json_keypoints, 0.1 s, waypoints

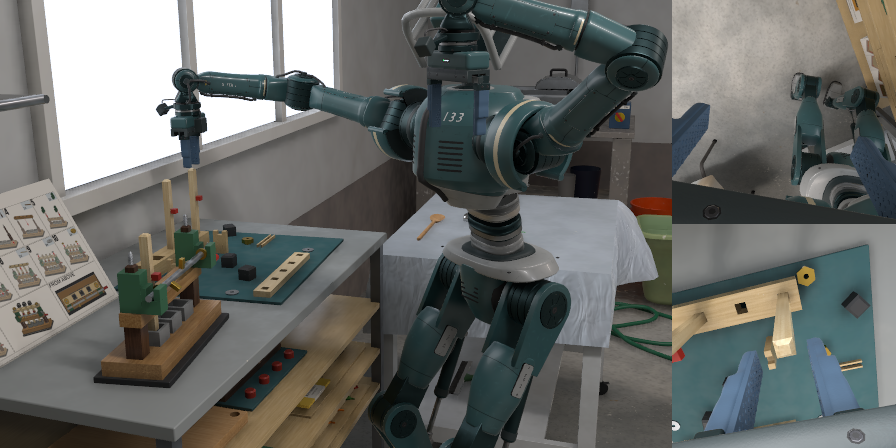R 463 -592 237, -1 0 -100, -72 -69 0, 36. L 299 297 419, 0 0 -100, 0 -100 0, 110. Base. Camera 1144 1370 613, -47 -84 -26, -87 50 -2
{"right": {"points": [463.8, -592.3, 357.5, 483.2, -572.7, 237.3, 442.6, -611.7, 237.6]}, "left": {"points": [299.4, 297.2, 539.3, 299.3, 232.2, 419.3, 299.3, 362.2, 419.3]}, "base": [0.0, 0.0, 0.000]}

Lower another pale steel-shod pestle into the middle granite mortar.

{"right": {"points": [463.8, -592.2, 336.5, 483.2, -572.7, 216.3, 442.5, -611.7, 216.6]}, "left": {"points": [299.4, 297.4, 539.0, 299.3, 232.4, 419.0, 299.4, 362.4, 419.0]}, "base": [-0.2, -0.1, 0.000]}
